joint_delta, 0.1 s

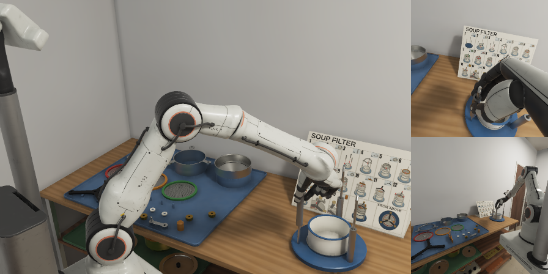R joints 31 27 94 38 57 -72, 677 -162 216, -1 42 -91, 100 2 -1, 12, tips 21 49 177, 34 81 179, 8 82 177, -14 61 80, -31 59 73. Torso joints 519. Base. Camera -415 -874 1036, 62 66 -42, 71 -70 -4

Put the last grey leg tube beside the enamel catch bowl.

R500523517540471465488t504516495i498490497m500495498r499500499l501500501 B500500500
